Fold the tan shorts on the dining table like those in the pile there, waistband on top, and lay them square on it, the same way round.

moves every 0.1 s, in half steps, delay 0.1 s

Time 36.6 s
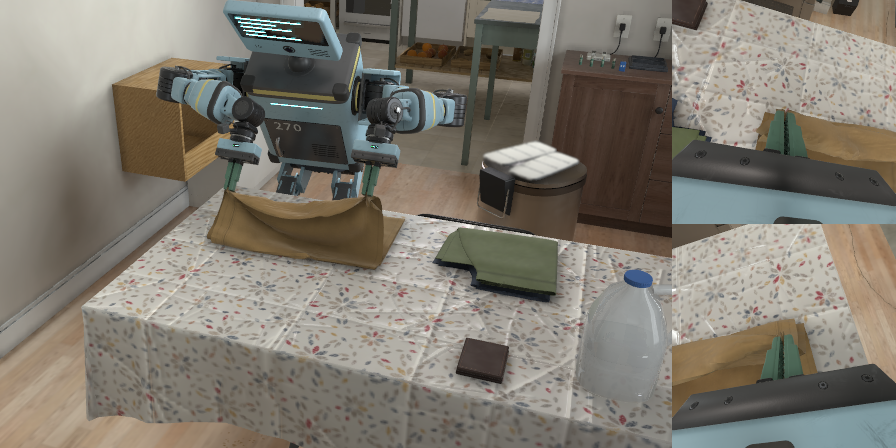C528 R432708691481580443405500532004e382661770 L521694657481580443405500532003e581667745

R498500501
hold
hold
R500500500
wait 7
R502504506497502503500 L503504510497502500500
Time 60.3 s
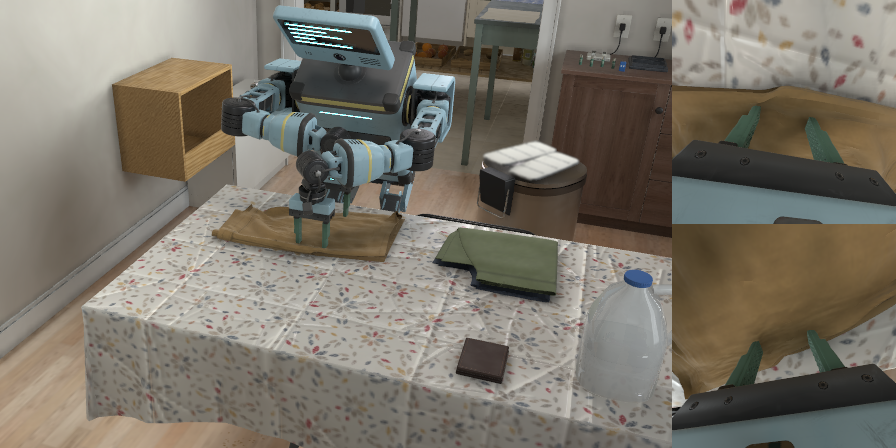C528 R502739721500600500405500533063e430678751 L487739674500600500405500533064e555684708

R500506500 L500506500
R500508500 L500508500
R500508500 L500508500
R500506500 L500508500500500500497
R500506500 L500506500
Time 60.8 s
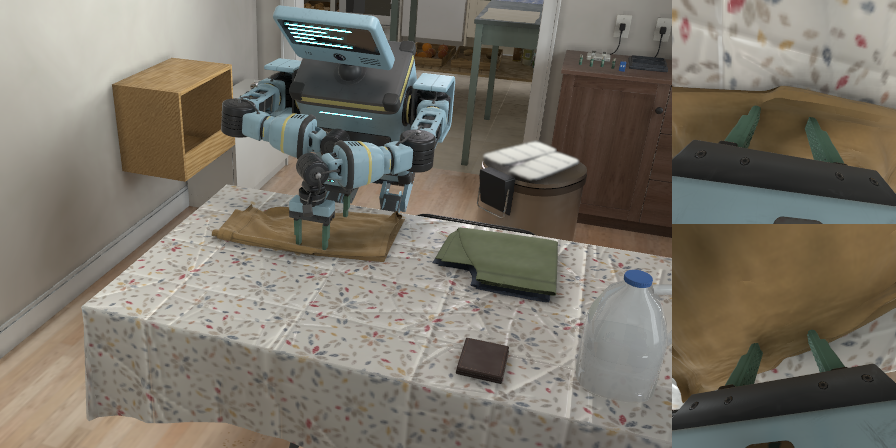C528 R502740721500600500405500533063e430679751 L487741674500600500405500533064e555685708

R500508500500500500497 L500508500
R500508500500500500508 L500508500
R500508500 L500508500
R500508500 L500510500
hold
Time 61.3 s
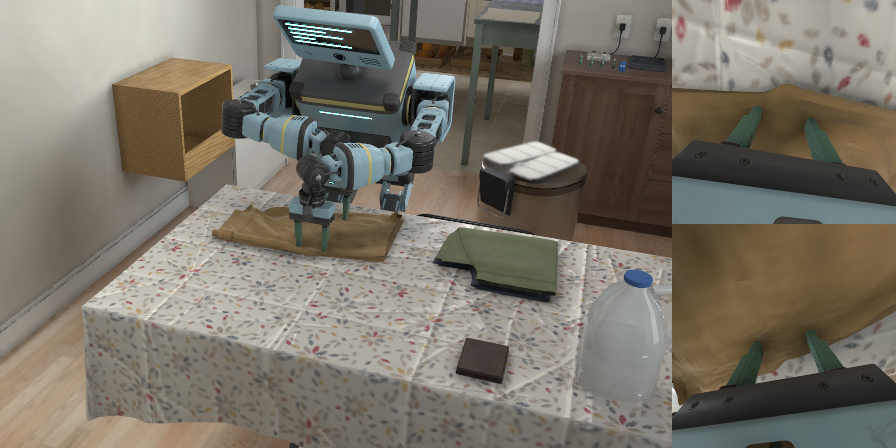C528 R502741721500600500405500533061e430679751 L487742674500600500405500533061e555685708

R500508500501500502500
L500508500500500500500
hold
hold
R498506501500500500493 L500508500500500500494
hold
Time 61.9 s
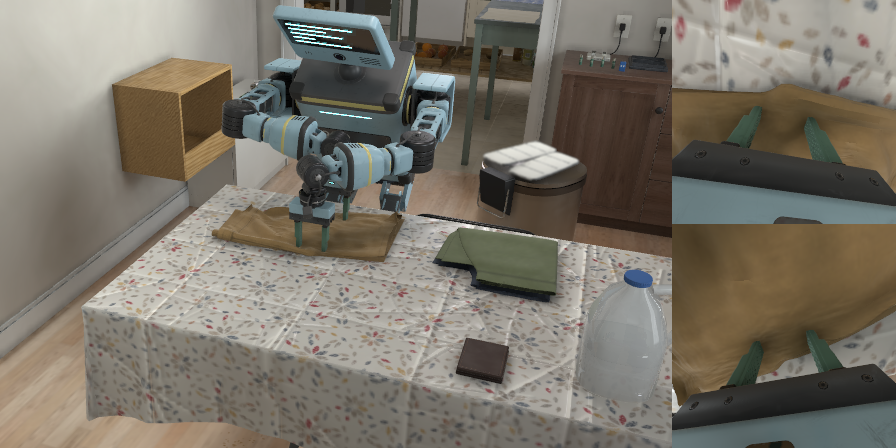C528 R502741721500600500405500533061e430679751 L487742674500600499405500533061e556685708

R500508500
L502510499
R499508498501500502494 L502510499502500499493
hold
R497506500
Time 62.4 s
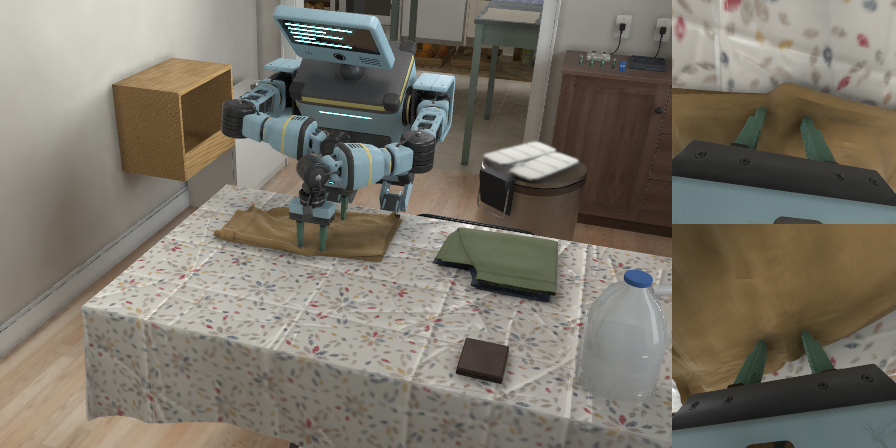C528 R502741721500600500405500533049e430679751 L487742674500600499405500533048e555685708

R497508500 L500508500
R497508500501500502494 L500508500500500500494
hold
hold
L502510499
R497508500500500500493 L502510499502500499494
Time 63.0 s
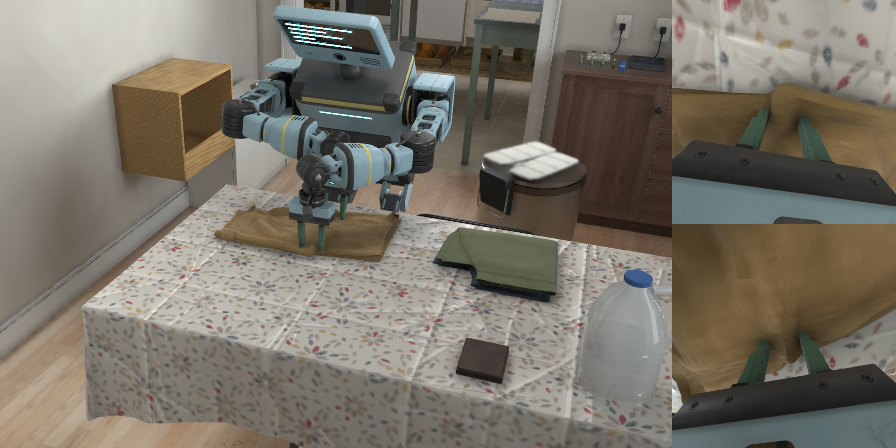C528 R502741721500600500405500533043e431679751 L486742674500600499405500533043e555685708

hold
hold
L501508502500500500500
R500508500501500502494 L501508502500500500493
L502510499
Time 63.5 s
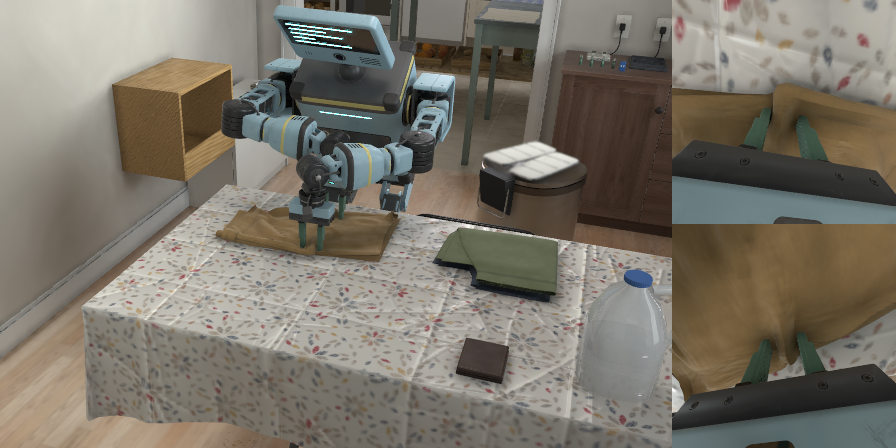C528 R502741721500600500405501533031e430679751 L487742674500600500406500533031e556685708

hold
hold
R497508500501500502494 L502510499500500500494
hold
hold
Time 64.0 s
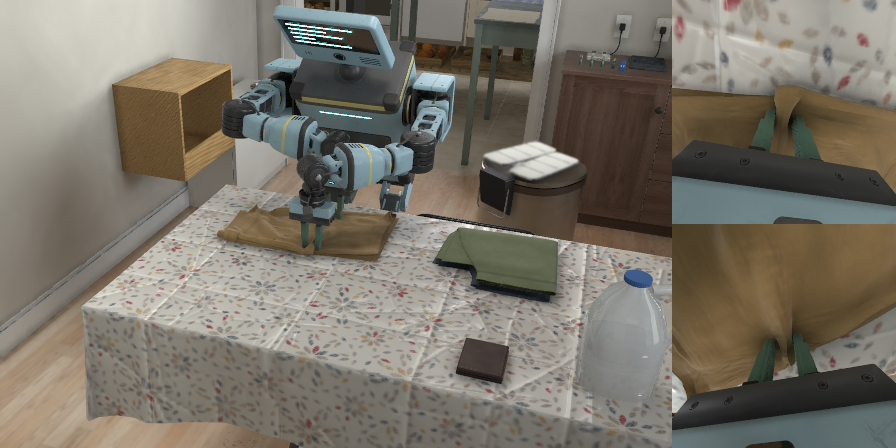C528 R502741721500600500405500533025e431679751 L487742674499600499406500533025e556685708

hold
R498508501500500500493 L502508499502500499494
hold
L500510500
hold
R497508500501500502493 L500510500500500500493
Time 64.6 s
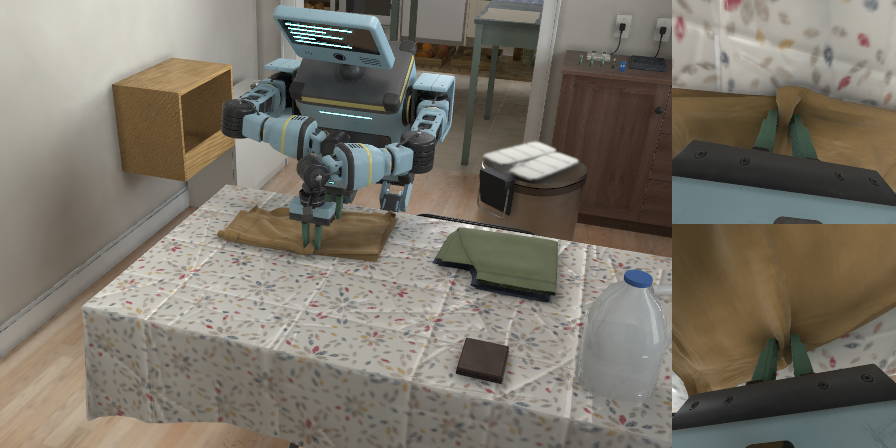C528 R502741721500600499406500533019e430679751 L487742674500600500406500533020e556686708

hold
L500508500
hold
R500508500501500502494 L500510500500500500493
hold
hold
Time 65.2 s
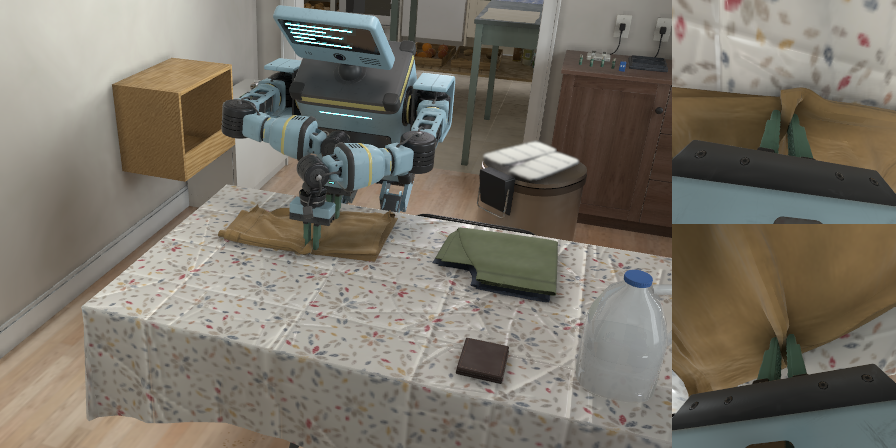C528 R502741721499600500406500533009e431679751 L487742674500600499406500533012e556686708

hold
R498508501502500499495 L500508500502500499494
R498508501502500499495
L499510498
hold
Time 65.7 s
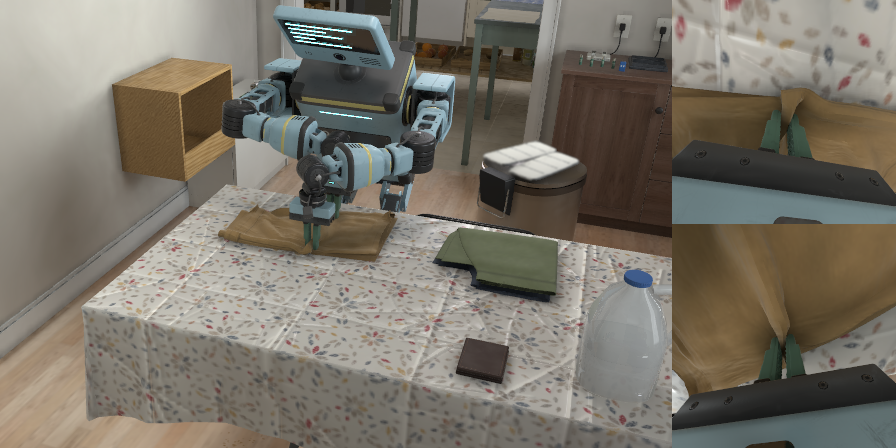C528 R502741721500600500406500533007e430679751 L487742674500600500405500533011e555686708

hold
hold
hold
L500508500
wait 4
R500492500 L499494498
R501476502 L497476500
R503464500 L497462500
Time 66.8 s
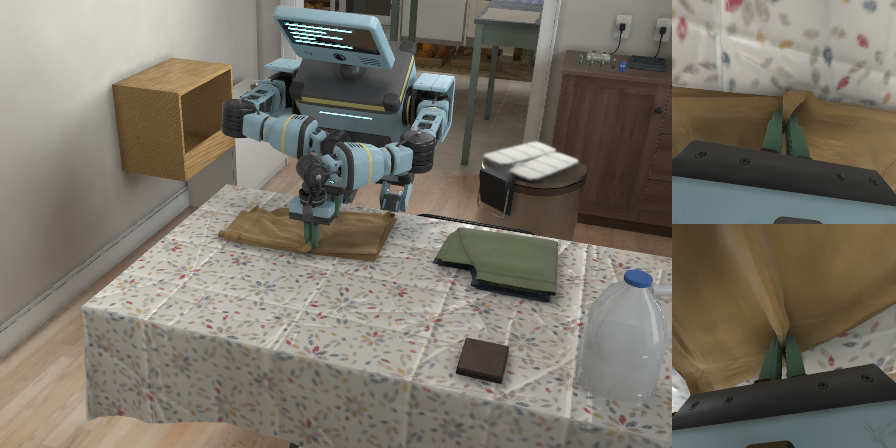C528 R502739721500600500406500533007e431678751 L487739674500600500405500533007e555685708

R503458500500498500500 L497456500
R503454500 L497454500
R503452500 L498452501
R502448499 L500448500501500502500
R501446502 L500446500
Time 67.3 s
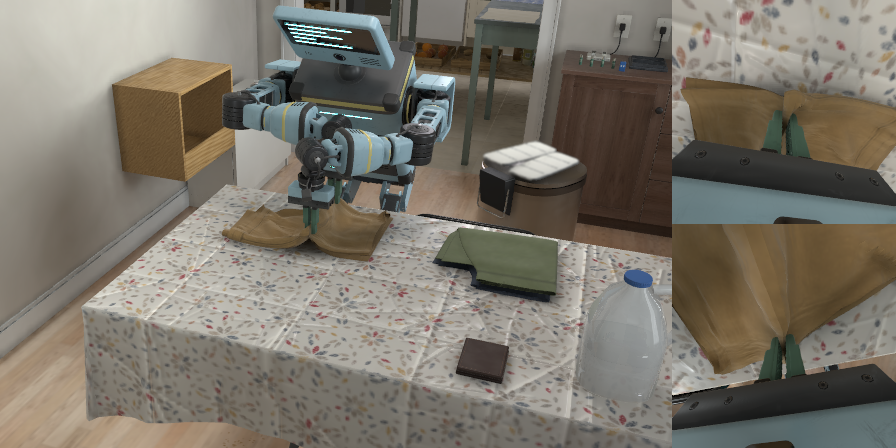C528 R502727721500600500405500532007e431672751 L486727674499600500405499533007e555679708

R500444500501500502500 L500444500e498466504
R500442500 L498442501500500503500e500462503
R500440500501500502500 L500440500
R501438502503500503500 L502440499501500502500
R500434500501500504500 L500436500503500503500
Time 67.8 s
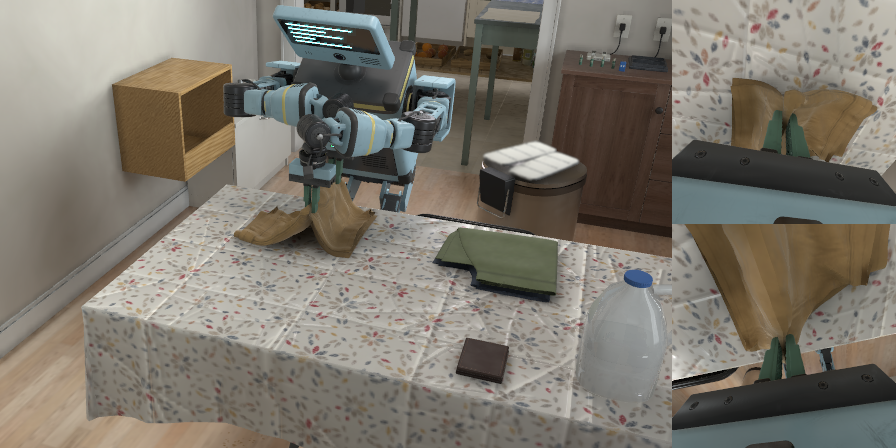C528 R502711721498600501405498532007e433663752 L486711674498600501405498533007e554670709

R498432501502500506500 L500430500502498506500
R496428501502496509500e523446509 L503426497502496509500
R492422499505492512500e531428516 L505422493503492513500
R489422499506488516500e535432517 L509424490504488517500
R485428497505486519500 L511430488505486519500
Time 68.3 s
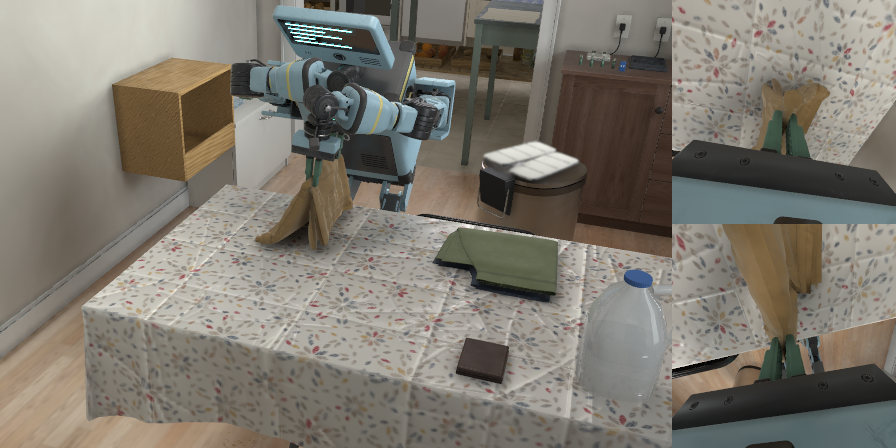C528 R500691720488599504404488526007e440648755 L487691673488599503405487527007e555661710

R483440496507484521500 L508442488505484519500
R482452494505484522500e537462513 L508452488504484520500
R482462491504484523500e538458518 L508460485504484523500
R481464490504484523500e536468515 L509464482504482523500
R477466485504482523500e533472514 L507468481502482524500
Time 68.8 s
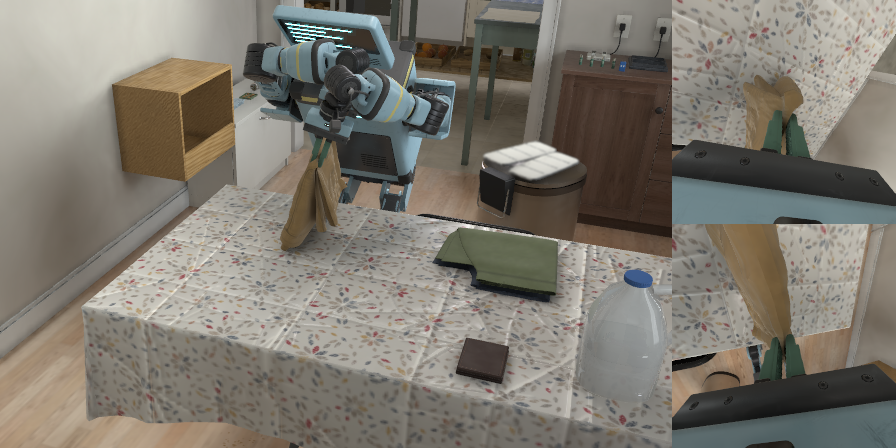C528 R496678718468595504406468512007e449639759 L490678669468595504406468511007e562659710

R475470482502480524500e532470517 L506470479502482524500
R473472480500480526500e533466522 L508472478500480526500
R473476480499480524500e529470520 L508476475499480524500
R472480476499480524500e523480515 L508480475499480524500
R471484475499480524500e518488509 L505484475499480524500
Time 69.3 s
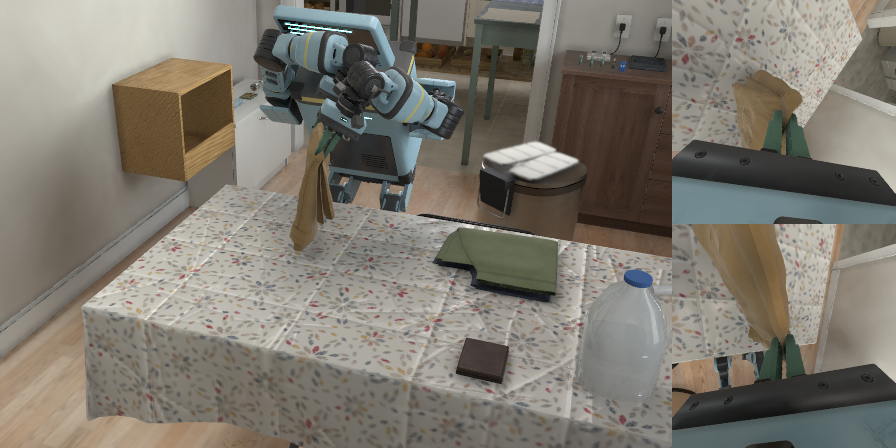C528 R488671713448585497415448495007e457631763 L491671663448585497415448495007e572661708

R470486473498480523500 L507488474498480523500
R471490472498480523500 L507490474497480521500
R470492470498480523500 L504490473495480522500
R468494467495478522500 L504490473495480522500e538516499
R466492466494478521500 L504492471494478521500
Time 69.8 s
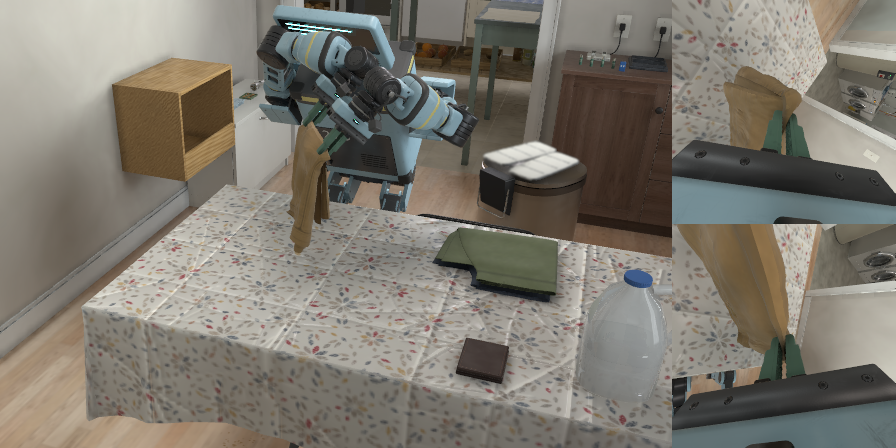C528 R480669704434573484429432482007e458630764 L493669656434573484429432482007e582666707

R467492463494480521500 L504494471494478521500
R468494462494480521500 L503494472494480521500
R467496460494480521500 L503494469493480519500
R467496460493480519500 L501494470491480518500
R467496460491480518500 L501494470490480516500
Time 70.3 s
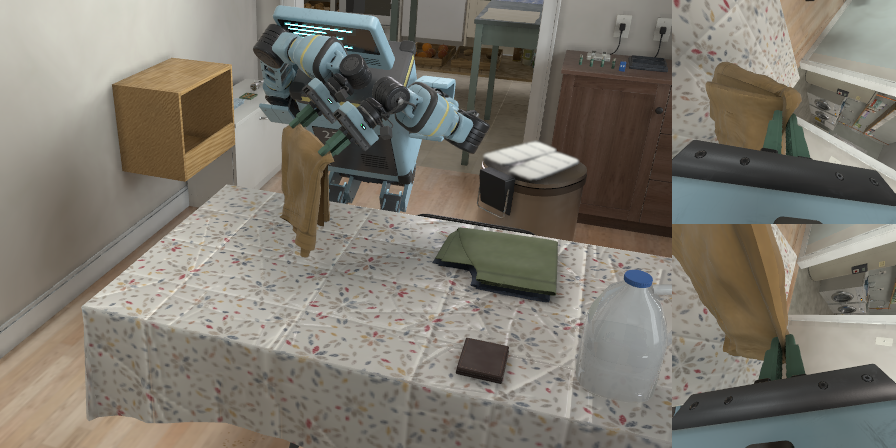C528 R472667694427559467447419475007e455629765 L493667649426559467446419475007e588670707

R468498459492480515500 L501496470492480515500
R470498457492480515500 L500498472490480513500
R470498457493482514500 L500498472490480513500
R473500458492482512500 L500498474490480513500
R473500458490482513500 L500500474492482512500
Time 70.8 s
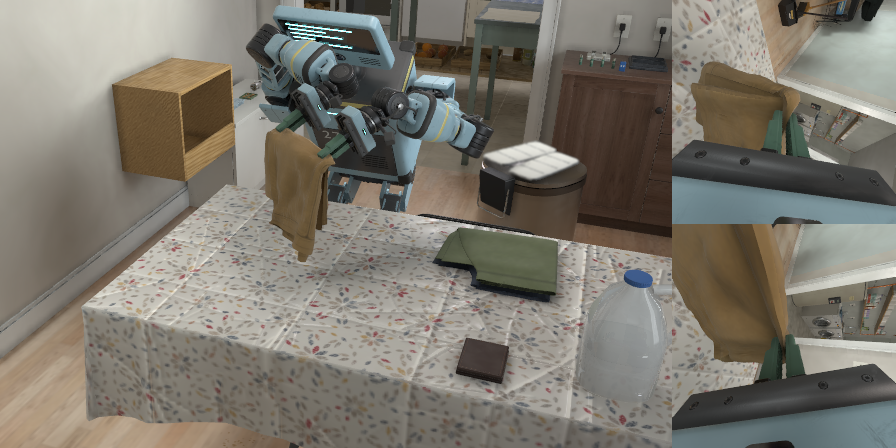C528 R465666683427547450462412473007e450630765 L493666642427546450462411474007e591674707

R471502459490484513500e468518490 L498500473491482510500e503504500
R473502458491484510500e463526487 L497500474491484510500e500502500
R471502459492484509500e467520491 L497498474491484510500
R472502461491484510500 L498502476492484509500
R474502462491486510500 L498500478491484508500
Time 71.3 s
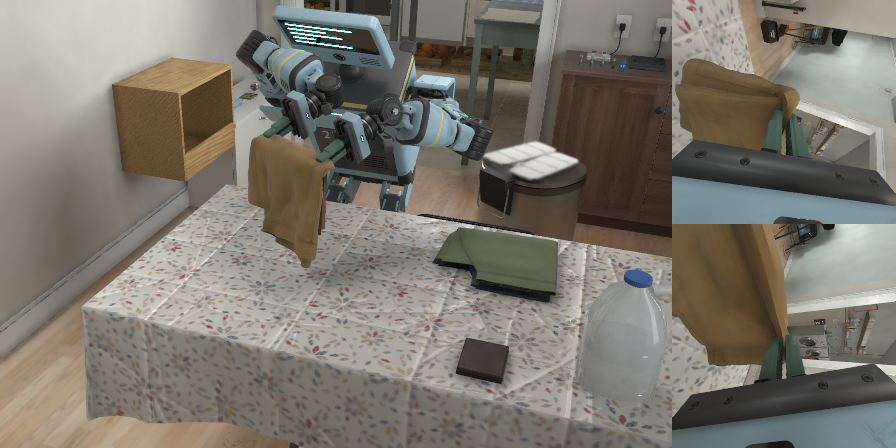C528 R458666671432535436474407476007e443634763 L492666635432535436474406476007e591675707

R475502464492486509500 L498502478491484508500
R476502465494488508500 L498502478491486508500
R478504467492488506500 L496502480492488506500
R480504470492490506500 L497500481494488505500
R486502483495494504500 L500500487495492504500
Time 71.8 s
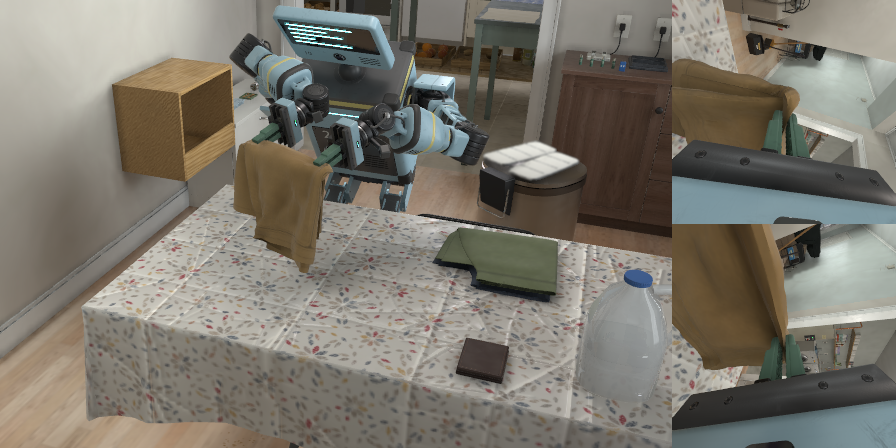C528 R453666662438527426483404479007e439636762 L490666631438527427483404480007e587678706

R493502495
hold
hold
hold
hold
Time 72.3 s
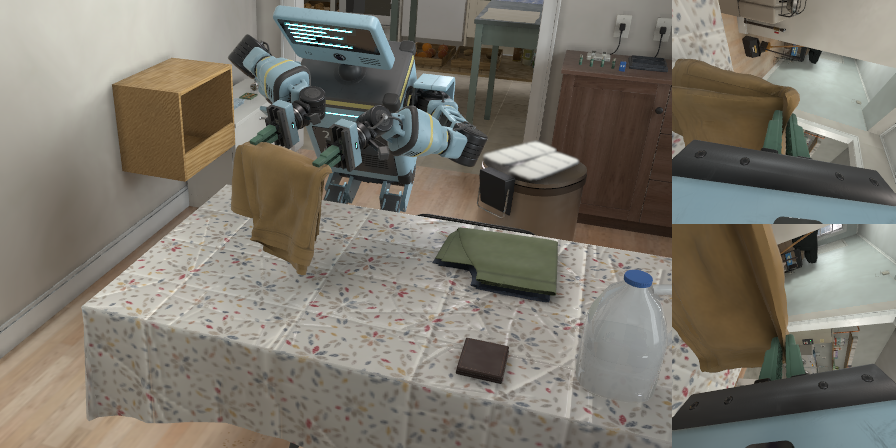C528 R452666661439526426484403480007e439637762 L490666630438525426484403480007e587679706

hold
hold
hold
hold
hold
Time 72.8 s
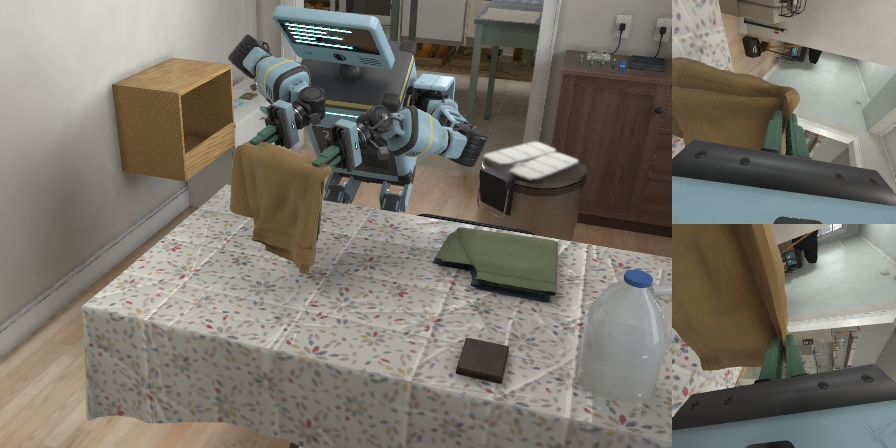C528 R452666661439526426484403480007e439637762 L490666630438525426484403480007e587679706

hold
hold
hold
hold
hold
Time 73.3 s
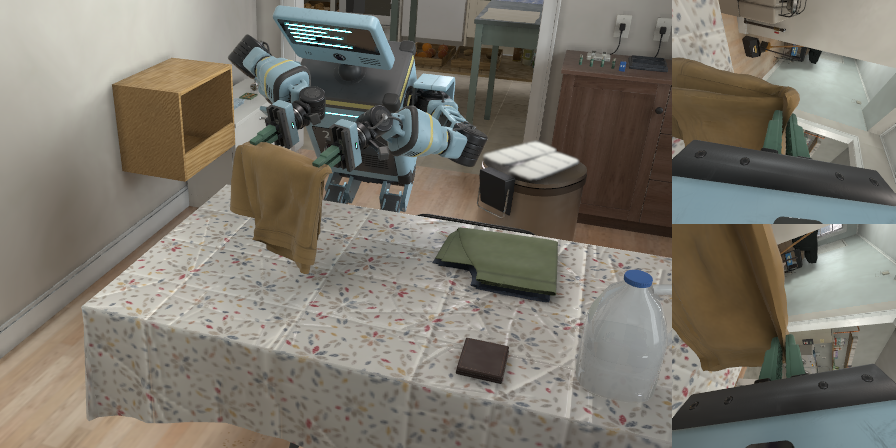C528 R452666661439526426484403480007e439637762 L490666630438525426484403480007e587679706

hold
hold
hold
hold
hold
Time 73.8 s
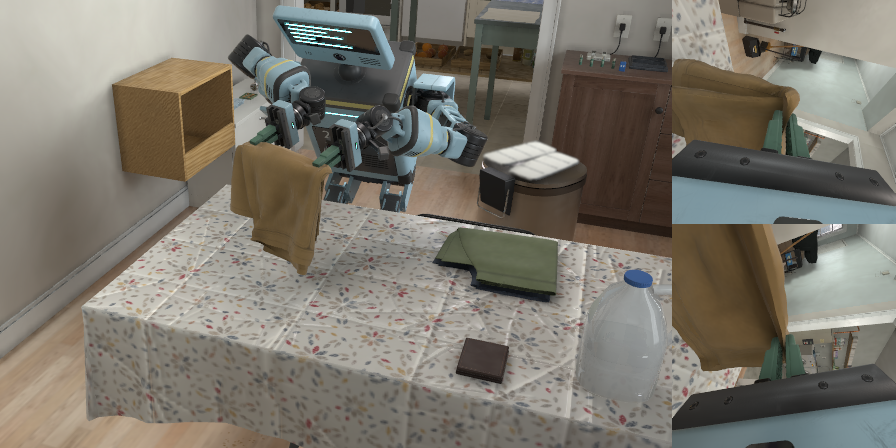C528 R452666661439526425484403480007e439637762 L490666630438525426484403480007e587679706

hold
hold
hold
hold
hold
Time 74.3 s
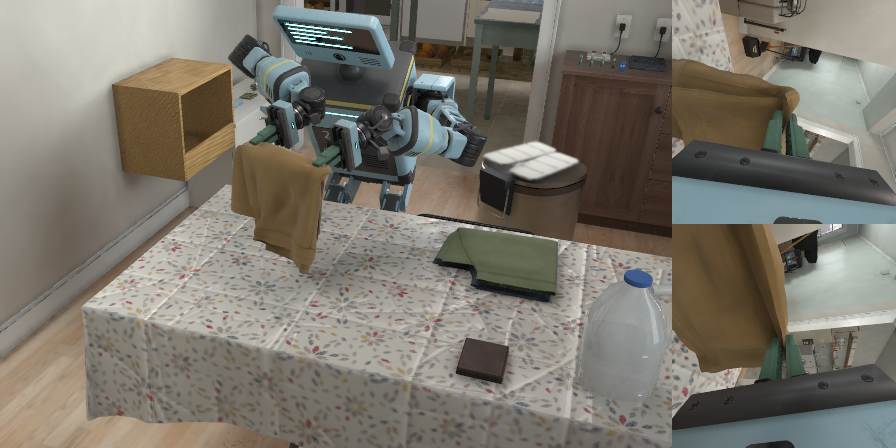C528 R452666661439526425484403480007e439637762 L490666630438525426484403480007e587679706

hold
hold
hold
hold
hold
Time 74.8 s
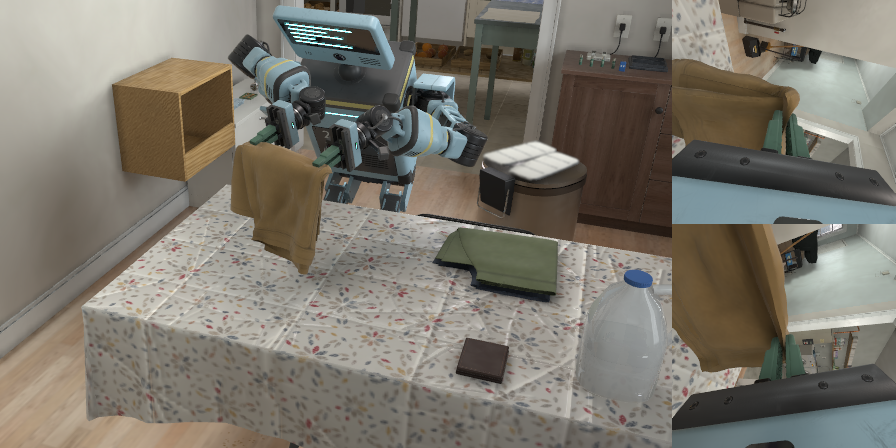C528 R452666661439526425484403480007e439637762 L490666630438525426484403480007e587679706

hold
hold
hold
hold
hold
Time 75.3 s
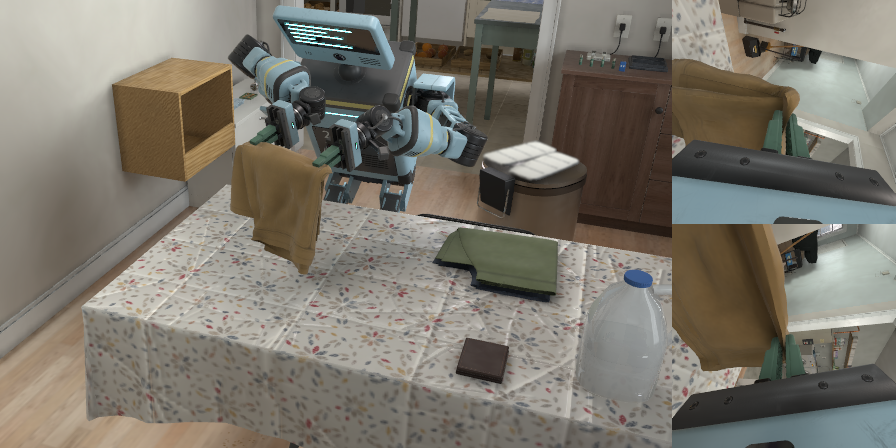C528 R452666661439526425484403480007e439637762 L490666630438525426484403480007e587679706

hold
hold
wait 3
B499501501
B497506506
B493514513
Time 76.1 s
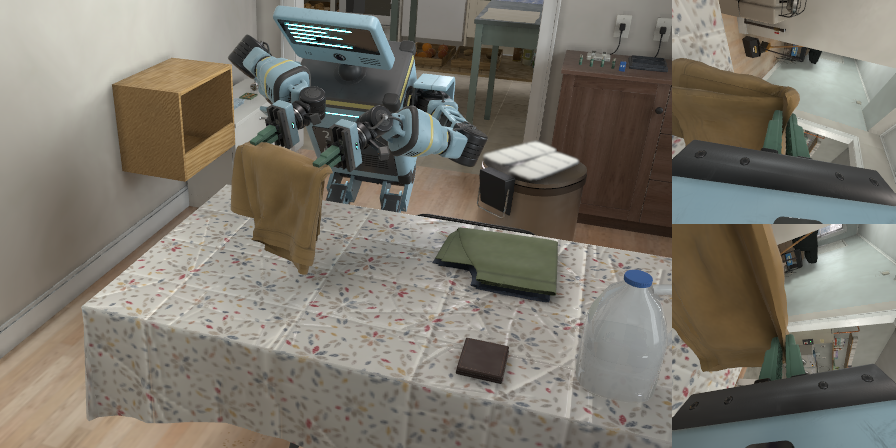C528 R454666661439526425484404479007e440637762 L492667630439526425484403480007e589679707

L509498498500498500500 B489521520
B486527525
B484530529
B483532530
B484531530
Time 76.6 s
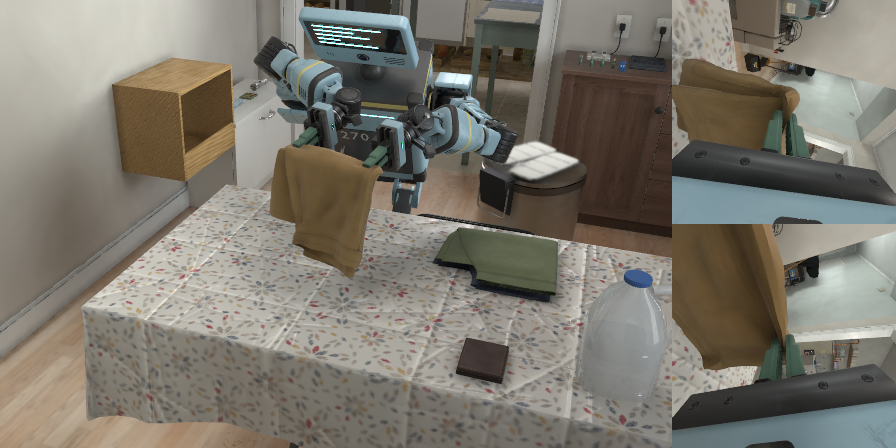C528 R487666658446526420486403478007e463637757 L527666631446526420486403479007e616679716

B485529528
B488524523
B491518517
B494511510
B498504505
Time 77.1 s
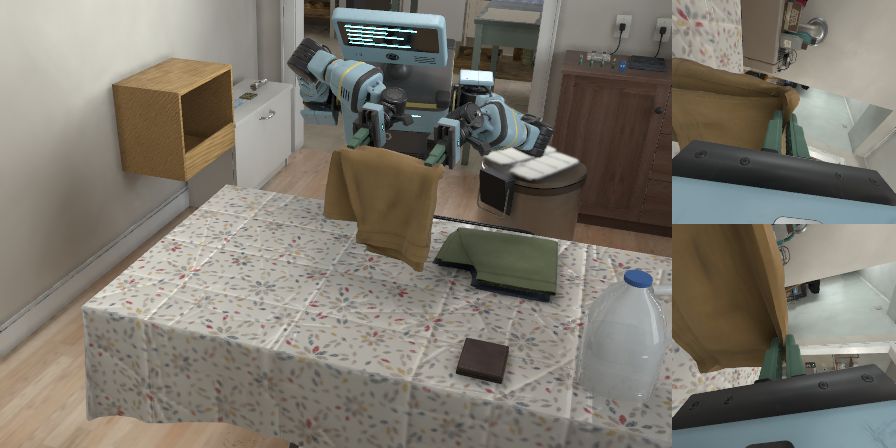C528 R514666658453526416488403477007e482637754 L556666634452525416488403478007e638679726

B501504505
B503511510
B504519516
B506526522
B506530526
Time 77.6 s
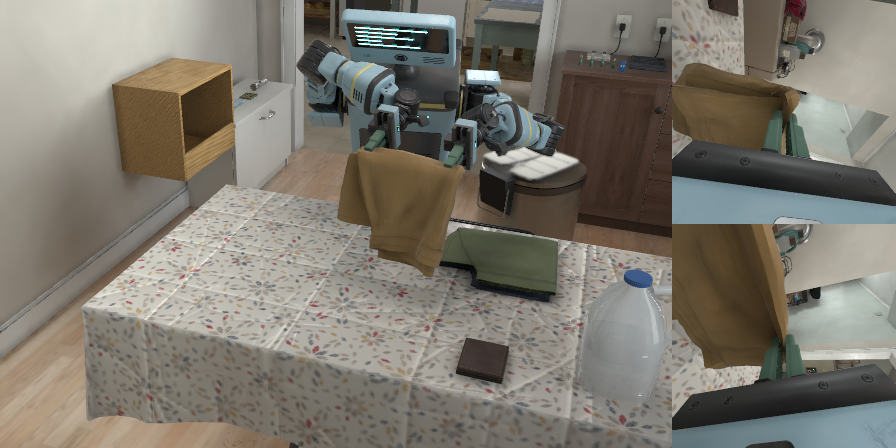C528 R528666654457526414489403477007e493637748 L572666631456526414489403477007e650679727

B507533528
B507534529
B507533529
B506530527
B505527523
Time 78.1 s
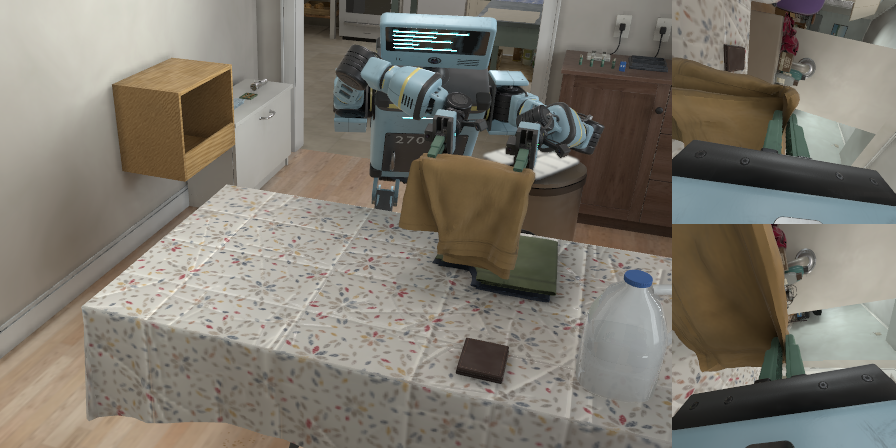C528 R565666646466526410491403475007e520637737 L611666629466526410491403476007e678679732

B504522519
B503515513
B502507507
hold
R492500499
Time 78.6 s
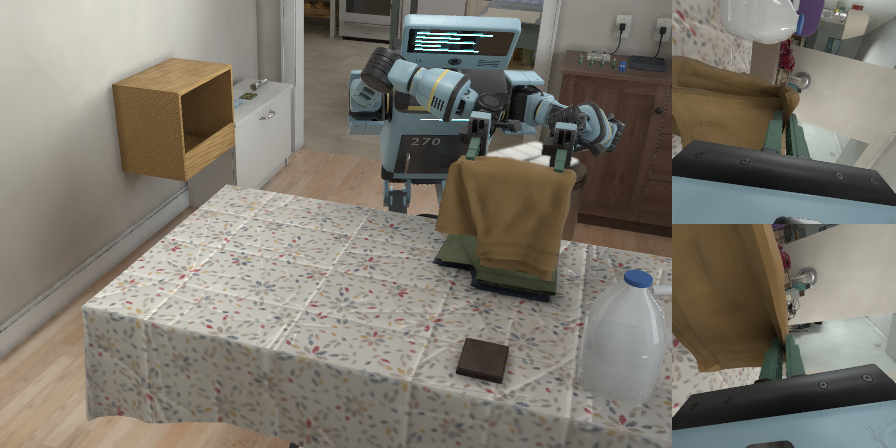C528 R580666644470526408492403475007e531637733 L627666629470526408492403476007e689679735

hold
hold
R500500500 L500500500500500500500
R500500500 L500500500
hold
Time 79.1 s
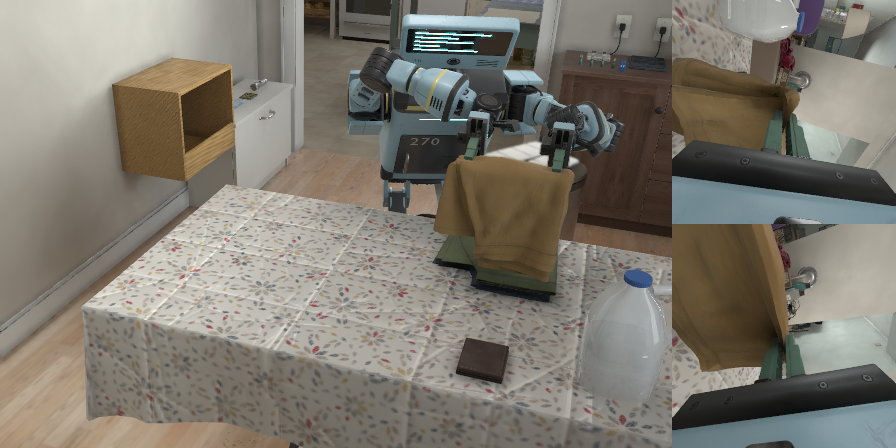C528 R580666644470526408492403475007e531637733 L626666629469526408492403476007e689679735

hold
hold
hold
hold
hold
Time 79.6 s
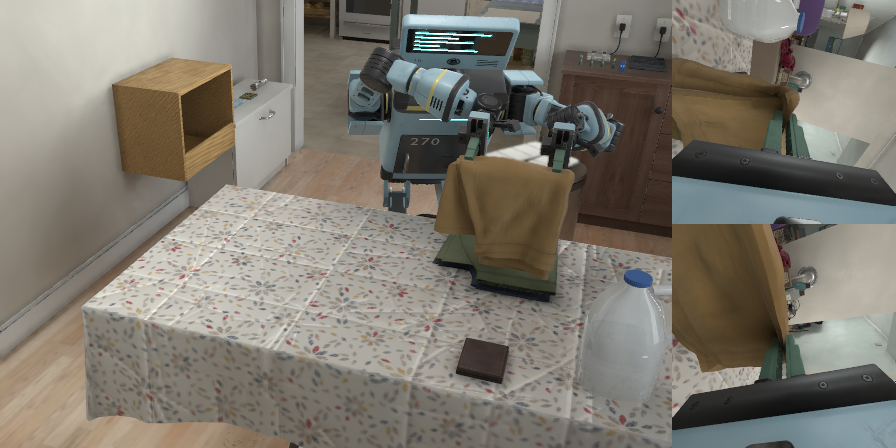C528 R580666644470526408492403475007e531637733 L626666629469526408492403476007e689679735

hold
hold
hold
hold
hold
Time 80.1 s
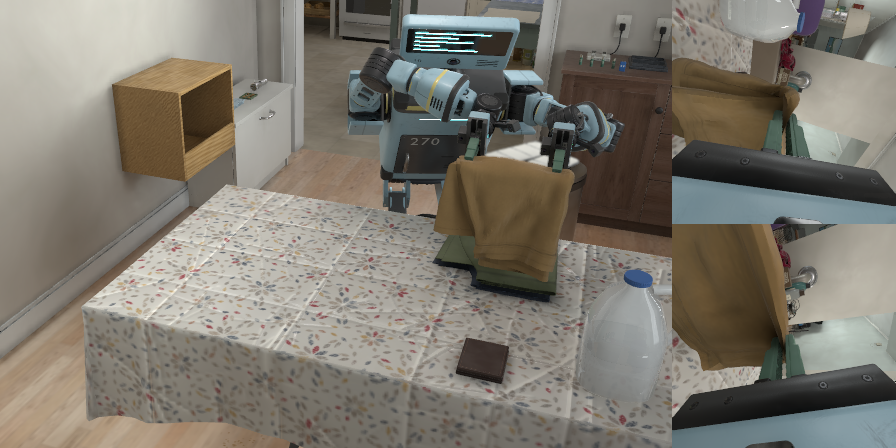C528 R580666644470526408492403475007e531637733 L626666629469526408492403475007e689679735

hold
hold
hold
hold
hold
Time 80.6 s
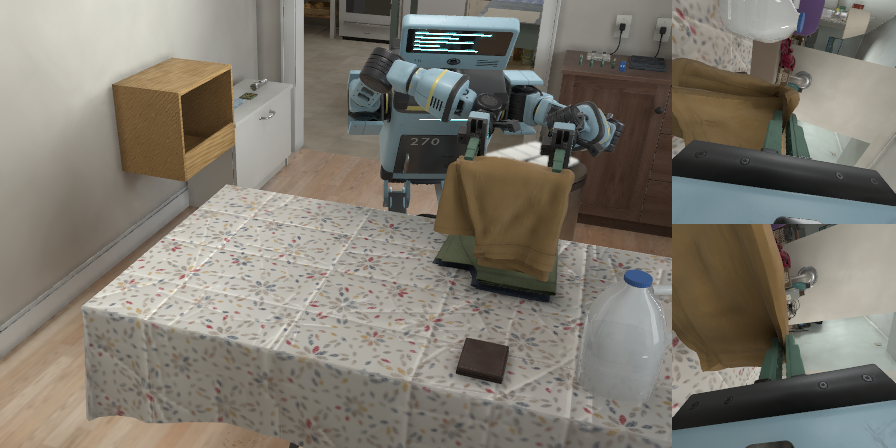C528 R580666644470526408492403475007e531637733 L626666629469526408492403475007e689679735

hold
hold
hold
hold
hold
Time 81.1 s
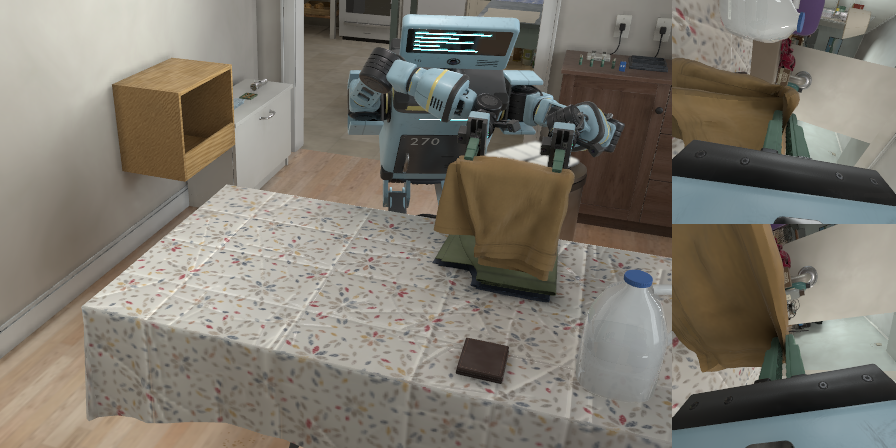C528 R580666644470526408492403475007e531637733 L626666629469526408492403475007e689679735

R499500498
R495502491 L498500491
R493504479 L495504481
R491506474 L493506472
R493510472 L493508472500498500500
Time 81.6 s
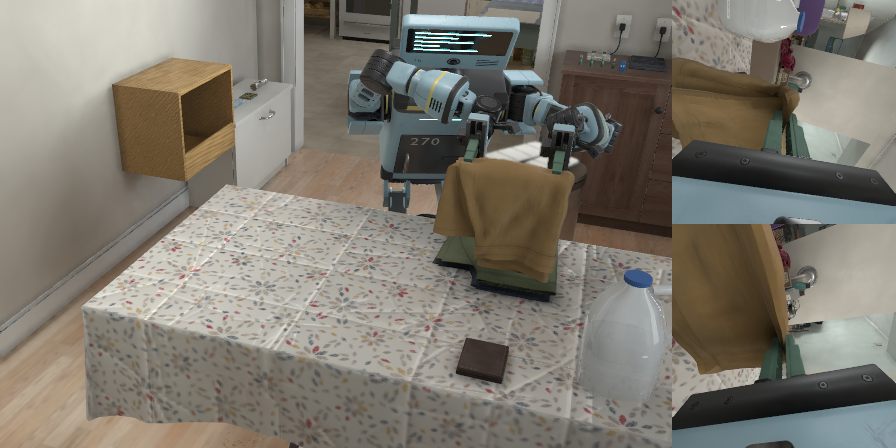C528 R579667640470526408492403475007e531639732 L625667625469526408492403475007e686679733

R494512474 L494510474
R494514477500498500500 L494512477
R495516481 L495516481
R494518484 L497518487
R498524491 L499522493
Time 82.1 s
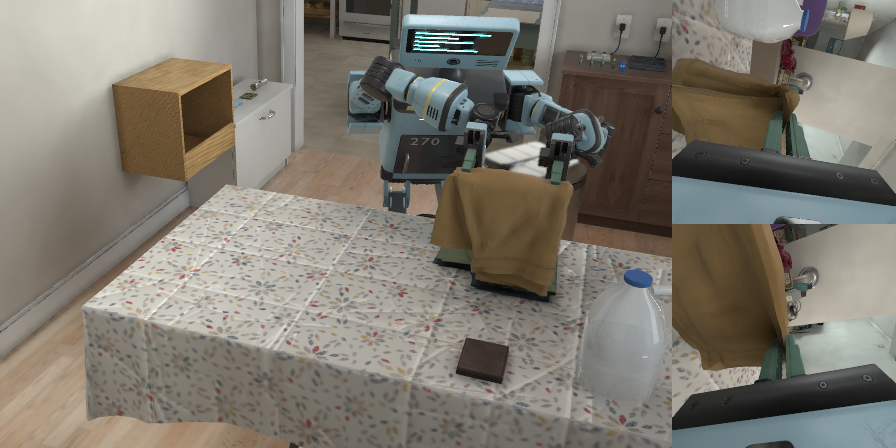C528 R577671634471526408492404475007e531642730 L624671620470526408492404475007e681680731

R500528497 L500526497
R500532500 L500532500e505516503
R498536501 L500536500e505518503
R500540503 L501538502e508518504
R501540504 L503540503
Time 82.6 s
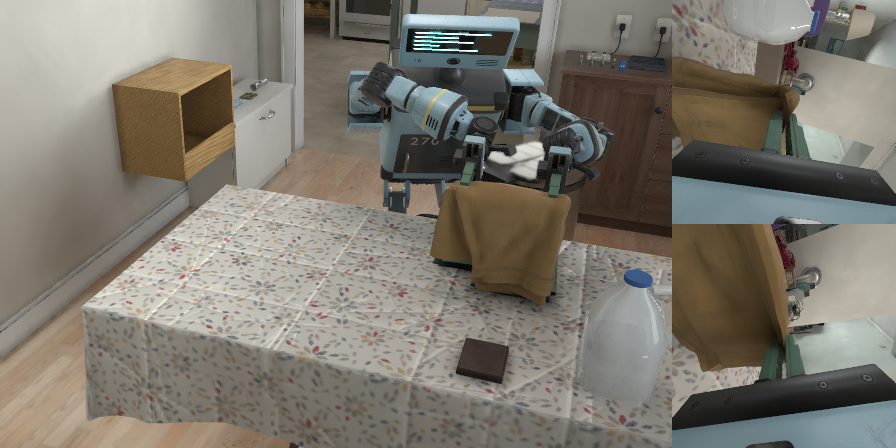C528 R577680634471526408491404475007e532646728 L623680619470526408492403475007e682685731

R505534512 L505534512
R507532521498500501500 L507532521
R510532525 L510532525
R509530526 L510530525
R509526526 L509526526
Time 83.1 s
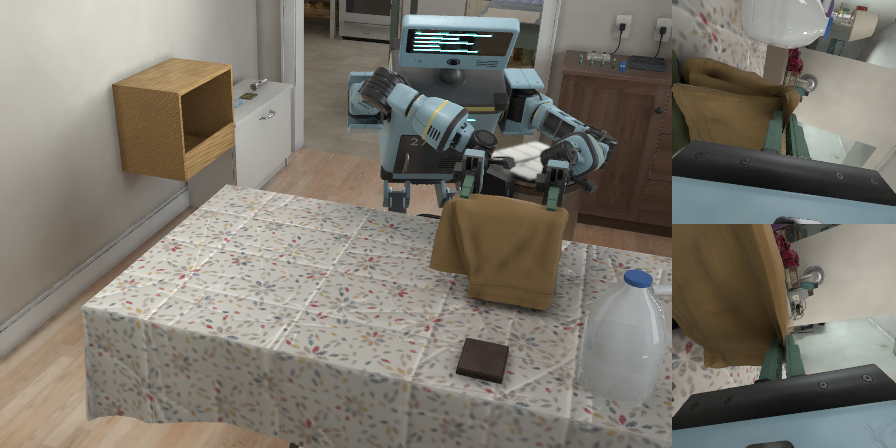C528 R579689639471526408492403475007e532649727 L625689624470526408492403475007e687692735

R507524528 L510524528
R510522528 L509522529e525512518
R511520529503500500500 L510522531503500500500
R510520531 L510522531
R509520529 L510522528503500500500
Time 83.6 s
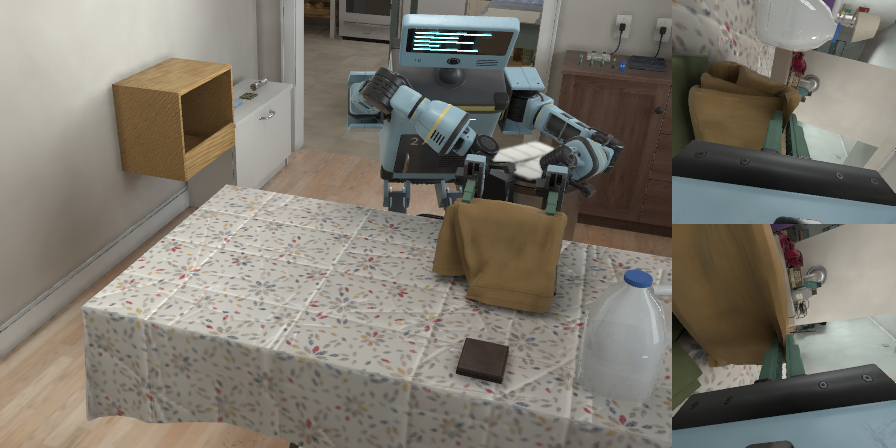C528 R582696647471527408491404474007e533649727 L628696632470527408492404474007e694696739

R509520526503502500500 L509518524
R509520524 L508518525502500499500
R509518524 L509518524
R508516522501500502500 L508518522503500500500
R507514521503500500500 L508516519503500500500
